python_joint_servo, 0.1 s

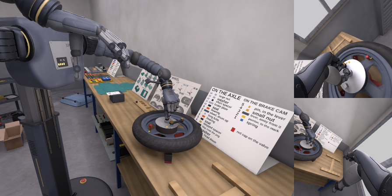R joints 86 79 -62 126 91 -59 15, 470 -241 459, 21 15 -97, 79 55 26, 96, tips 15 -11 124, 21 103 125, 4 105 126, -13 105 122, -28 103 103. L joints 63 52 -80 92 88 -43 -23, 561 190 160, 2 -3 -100, -55 83 -4, 11, tips 16 -29 124, 15 -66 126, 7 -44 71, -10 -40 62, -21 -40 56. Torso joints 807. Base. Camera 694 -568 523, -29 89 -34, 95 32 2
right.servo_j([1.506, 1.383, -1.086, 2.199, 1.592, -1.036, 0.268])
right.gripper.move(0.096)
right.move_thumb(0.015, -0.011, 0.124)
right.move_index(0.021, 0.103, 0.125)
right.move_middle(0.004, 0.105, 0.126)
right.move_ring(-0.013, 0.105, 0.122)
right.move_little(-0.028, 0.103, 0.103)
left.servo_j([1.102, 0.908, -1.389, 1.614, 1.530, -0.743, -0.408])
left.gripper.move(0.011)
left.move_thumb(0.016, -0.029, 0.124)
left.move_index(0.015, -0.066, 0.126)
left.move_middle(0.007, -0.044, 0.071)
left.move_ring(-0.010, -0.040, 0.062)
left.move_little(-0.021, -0.040, 0.056)
torso.move(0.807)
base.move(0.000, 0.000, 0.000)

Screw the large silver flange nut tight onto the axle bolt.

right.move_thumb(0.015, -0.011, 0.123)
right.move_index(0.021, 0.105, 0.125)
right.move_ring(-0.013, 0.106, 0.122)
right.move_little(-0.027, 0.103, 0.103)
left.servo_j([1.101, 0.911, -1.391, 1.621, 1.518, -0.739, -0.389])
left.gripper.move(0.013)
left.move_thumb(0.015, -0.027, 0.124)
left.move_index(0.014, -0.066, 0.126)
left.move_middle(0.007, -0.044, 0.073)
left.move_ring(-0.010, -0.040, 0.064)
left.move_little(-0.021, -0.040, 0.058)
